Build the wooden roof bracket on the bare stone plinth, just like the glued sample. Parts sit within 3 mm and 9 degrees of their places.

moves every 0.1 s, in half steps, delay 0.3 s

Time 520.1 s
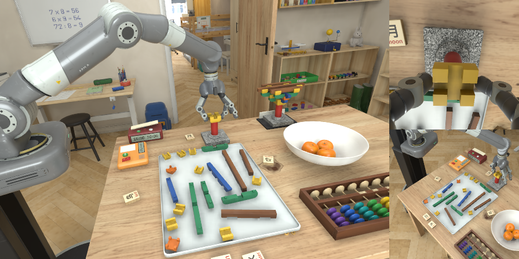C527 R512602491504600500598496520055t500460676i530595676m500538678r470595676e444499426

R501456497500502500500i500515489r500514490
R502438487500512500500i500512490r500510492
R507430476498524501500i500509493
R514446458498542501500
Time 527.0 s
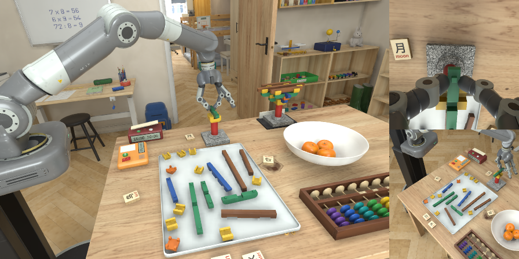C527 R510594501505600500598495519010t500482675i530603674m500515678r470596676e441500432

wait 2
R500504500499500498500
R500508500t500512495i500504497m500480491r500499500
R500510500t500504499i500502499m500493498
R500510500t500499500i500501500m500501500r500501500
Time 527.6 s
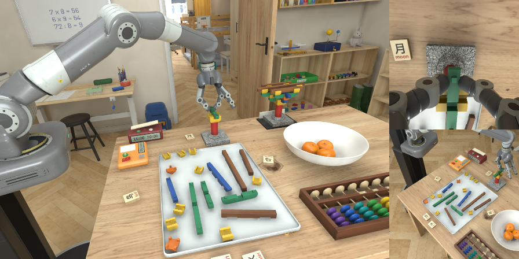C527 R510594501505600500598495519010t500482675i530603674m500515678r470596676e441500432

Rt500498500m500502500r500501500
Rt500497500m500503500
Ri500499500
Rt500498500i500504498m500503500r500505497
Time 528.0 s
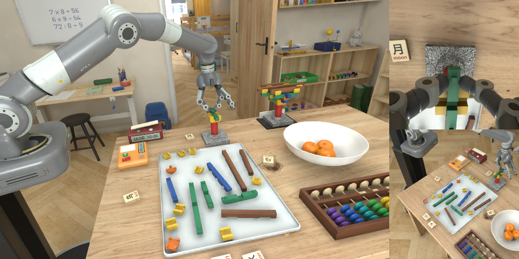C527 R510596502506600500598494519012t500481676i530603674m500516678r470595676e441500432

Rt500499500i500510493r500513493
Rt500499500i500515490r500519488
R499496498i500512491r500516490
R500476500t500499500i500512491r500514490
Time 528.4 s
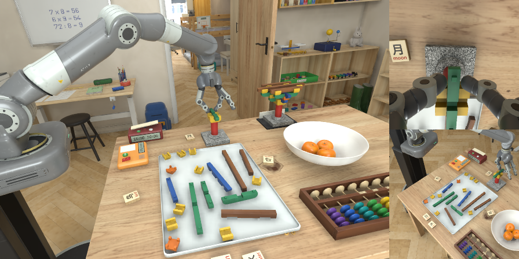C527 R510596502506600500598494519018t500478676i530604673m500520678r470598675e441500432

R497452495i500506495r500511491
R484436470500498500500i500509492
R470436439t500498500i500505496m500502500r500505496e475426441
R458458413500498500500i500504496
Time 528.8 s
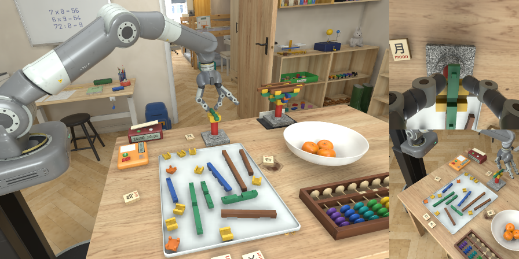C527 R510593501506600500598494519020t500477676i530617664m500521678r470618663e441499432

R451488399i500504496
R444510391499496503500i500502498
R443522385499494503500
R442534383
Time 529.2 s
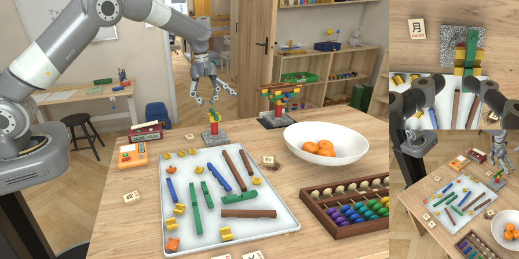C527 R503582487507600500598493521023t500476676i530623659m500522678r470625657e435484421

R443542385499496503500
R443546385499494503500e464466442
R444548387e467472447
R445550389500496500500e468478453
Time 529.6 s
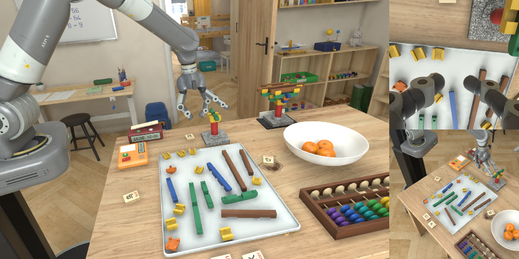C527 R490588461507600501597493524024t500475676i530625657m500523678r470625657e424470405

R445552389500494500500
R446552391
R447550397499498503500
R456548413
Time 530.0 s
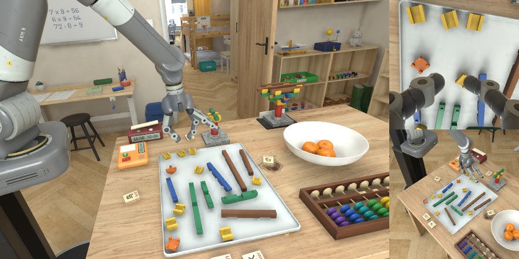C527 R477599436507600502596493528024t500475676i530624657m500523678r470625657e416463393

R466546432498498501500
R477542453
R487534475
R494520489500500500500
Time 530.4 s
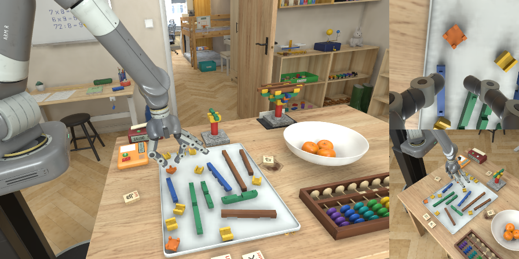C527 R467611415506600502595494530024t500475676i530624657m500523678r470625657e412461385

hold
R499500498
R500500500
Rt500501500m500498500
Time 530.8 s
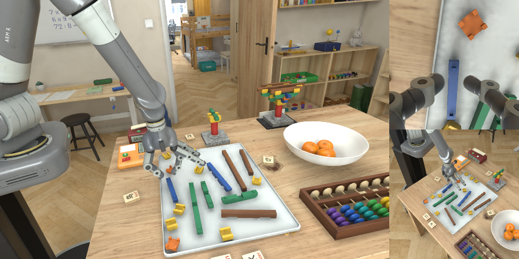C527 R464617410506600502595494531024t500475676i530624657m500523678r470625657e416463383

R503508501t500502500i500499501m500495499
R506520499t500501500i500501500m500499500
R506528499
R502530499
R501526502500500500500
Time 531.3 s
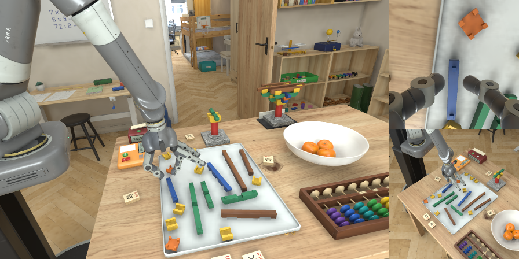C527 R464618410506600502595494531022t500476676i530624657m500521678r470625657e416464384

R500518500t500501500m500498500
R498512501t500504500m500495500
R497506499
Rt500504500m500495500
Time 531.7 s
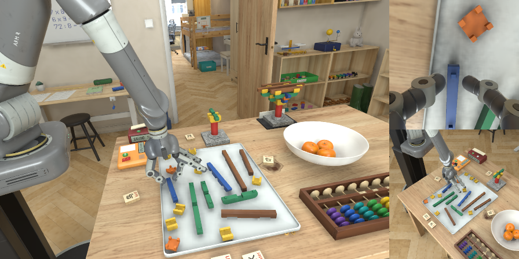C527 R465624410505600502595494531021t500477676i530624658m500521678r470625657e422467385

Rt500504500m500495500
R500500500t500503499m500493498
Rt500510496i500497502m500483493r500496503
Rt500516493i500493506m500475487r500493506
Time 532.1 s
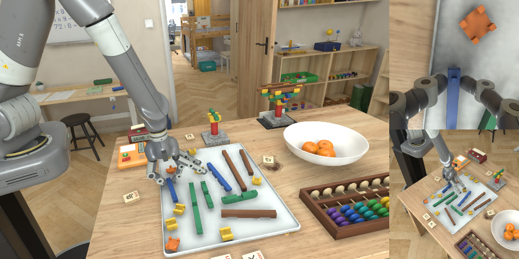C527 R465626410506600502595494531013t500480676i530624658m500517679r470625657e423468386

Ri500490508r500493506
Rt500517493i500492506m500474487r500492506
R500484500t500517493i500494504m500474487r500492506
R500462500i500497502r500492506
R506438511500494500500r500492505
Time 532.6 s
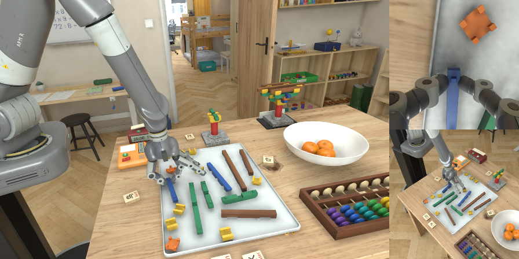C527 R465626410506600502595494531010t500481675i530616665m500514678r470619662e423468386

R512420527498484501500r500492505
R525418555499472503500
R538428584499460503500i500502498r500493504e493496499
R548440599499450503500
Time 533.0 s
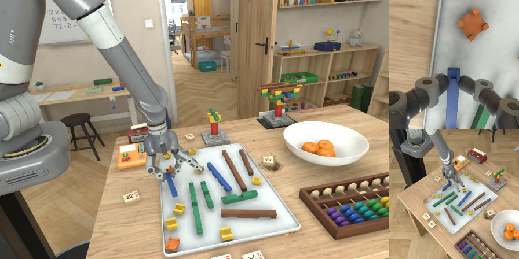C527 R465618411506600502594494532010t500481675i530606672m500514678r470610669e417464384

R550448602501444502500
R548452602501440502500r500496502
R546454598500440500500
R546458598502440499500
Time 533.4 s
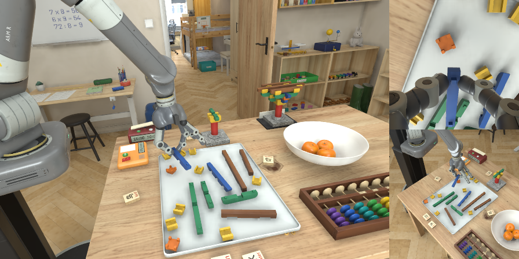C527 R473601427504600502581495558010t500481675i530603673m500514678r470602673e414462384

R547460600502440499500
R548464603502442499500r500498501
R549468605502442499500
R549478605501446497500
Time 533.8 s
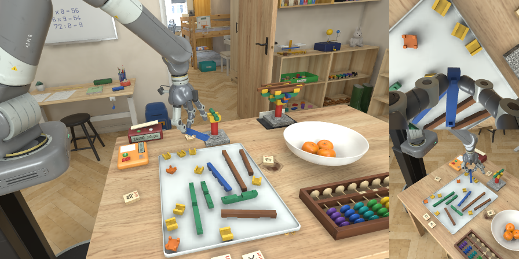C527 R483591449502600504546496589010t500481675i530602674m500514678r470598675e423468388

R548488602503454496500
R541502589504466498500
R533516571502476499500
R522524545501484497500e526542531
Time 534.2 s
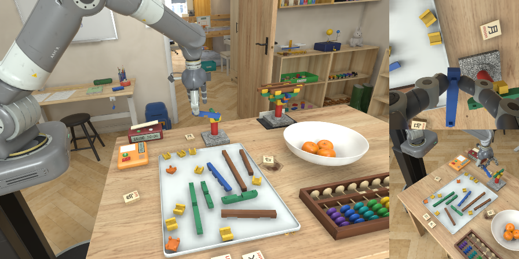C527 R494584472500600505503495600010t500481675i530602674m500514678r470597676e435478398

R511528521501492497500
R504518507
R501506502
hold
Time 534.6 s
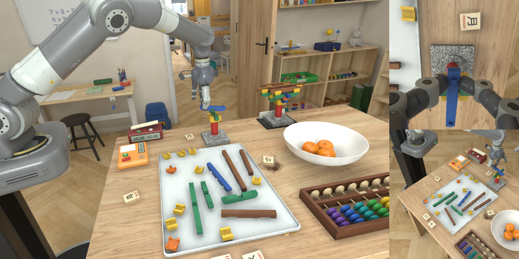C527 R502587489499600506482494598010t500481675i530602674m500514678r470597676e443490410

hold
hold
R500508500500500496500
R499518503500498491500
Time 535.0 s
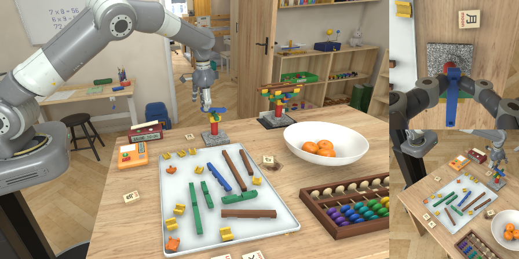C527 R502589490500600506481494598010t500481675i530602674m500514678r470597676e444492410

R498520501500498491500
R500516500499500494500
R500510500
R498508501
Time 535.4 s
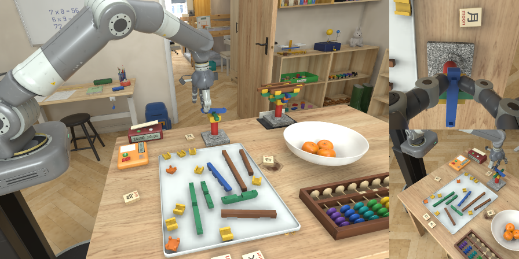C527 R502591490503600506480495598010t500481675i530602674m500514678r470597676e444491410

R500508500
R500506500
R500506500
R498506501
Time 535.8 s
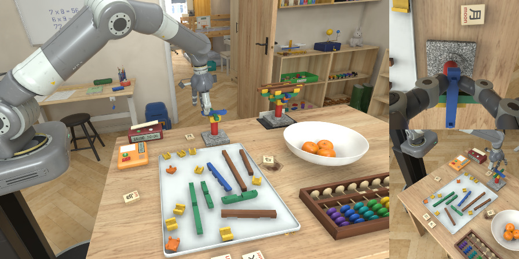C527 R502594490506600506480496598010t500481675i530602674m500514678r470597676e444491411

hold
hold
hold
R500506500501500502500t500509497i500503498m500486495
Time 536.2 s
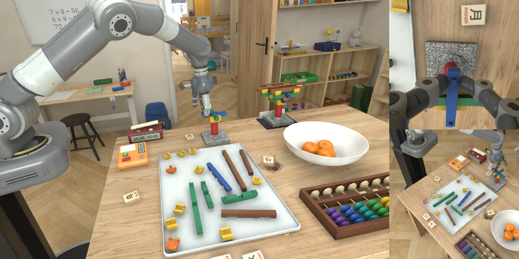C527 R502595490506600506480496598010t500481675i530602674m500514678r470597676e444492411

R500512500500500504500t500501500i500501500m500499500
Rt500498500m500501500
R500502500t500497500m500502500
Rt500497499m500502499
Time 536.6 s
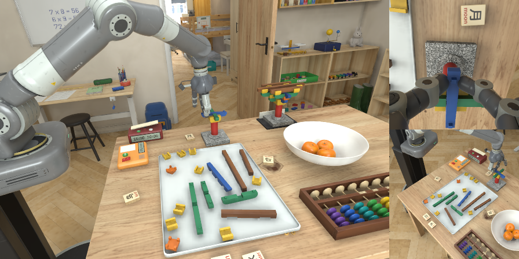C527 R502596490505600506480495598010t500481675i530601674m500515678r470597676e444492411

Rt500498500m500503500r500502499
Rt500498500i500504498m500503500r500505497
Rt500500501i500511493m500503500r500514492
R500496500i500515489r500516490
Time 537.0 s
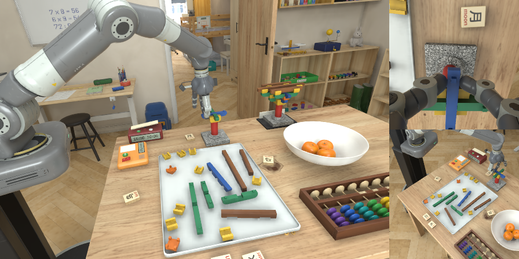C527 R502597490504600506480495598015t500478675i530602674m500517678r470597676e445493411

R500480500t500500501i500510492r500516489
R499458498i500507494r500515489
R492432486t500499500i500510492r500511491
R482428471499500503500i500509493r500508494
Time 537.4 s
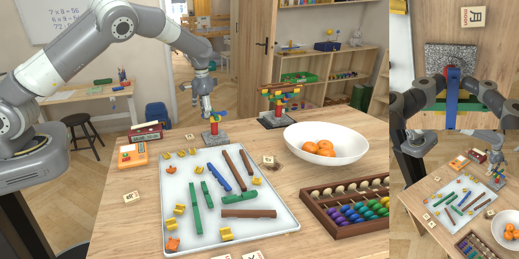C527 R502597490504600506480495598019t500477676i530610669m500520678r470608670e445493411

R465474444499502503500
R451534422499504503500t500496500i500502498m500504500e483466439
R450572420498504505500t500491500m500509500e494484442
R454588427498504505500e502498458
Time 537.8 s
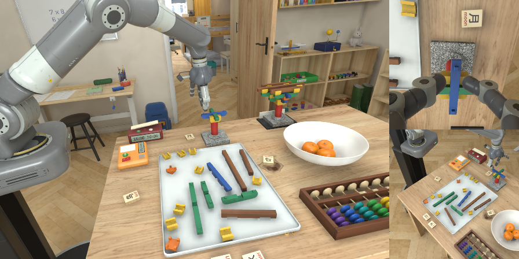C527 R500584487503600506480495598020t500477676i530623659m500521678r470623659e440486408

R458590439498504505500i500503498e507506467
R464584445499504503500
R474574455499504503500i500502498
R480562467
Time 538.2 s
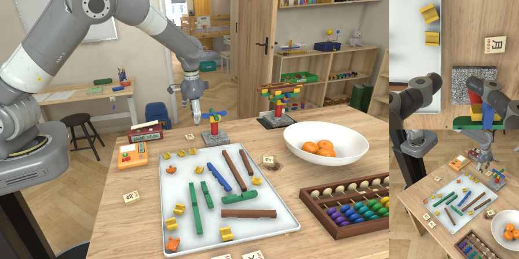C527 R490597470501600505483495598033t500471676i530622659m500527678r470625657e438481396

R488546482
R493532490
R496518497
hold
